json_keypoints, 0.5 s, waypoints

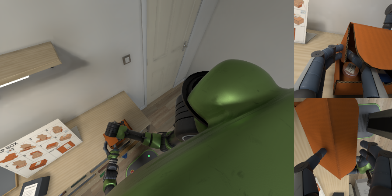R 397 0 964, -11 0 -99, -99 -2 11, 81, tips 0 -50 146, 12 49 147, -12 48 147. L 419 100 904, 99 -8 -10, -7 -99 8, 0, tips 0 8 145, 12 -6 145, -12 -7 146. Base. Camera 86 -45 1778, 44 -36 -82, -64 -77 0
{"right": {"points": [410.0, 0.3, 1083.0, 446.8, 1.3, 958.1, 346.3, -0.5, 969.4], "thumb": [0.0, -49.7, 145.6], "index": [11.5, 48.5, 146.7], "middle": [-11.5, 48.4, 146.6]}, "left": {"points": [300.3, 109.2, 915.1, 418.7, 89.7, 904.3, 420.1, 109.6, 902.8], "thumb": [0.0, 8.4, 144.7], "index": [11.5, -6.0, 145.3], "middle": [-11.5, -6.9, 145.9]}, "base": [0.0, 0.0, 0.000]}

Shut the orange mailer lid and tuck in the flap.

{"right": {"points": [416.1, -0.9, 1081.4, 444.2, -0.2, 958.1, 364.8, -0.8, 965.8], "thumb": [0.0, -47.3, 145.6], "index": [11.5, 28.0, 146.7], "middle": [-11.5, 27.9, 146.6]}, "left": {"points": [281.1, 114.1, 918.0, 399.2, 92.0, 907.5, 401.0, 116.8, 905.5], "thumb": [0.0, 12.8, 145.3], "index": [11.5, -10.3, 145.7], "middle": [-11.5, -10.8, 146.3]}, "base": [-0.1, 0.2, 0.000]}
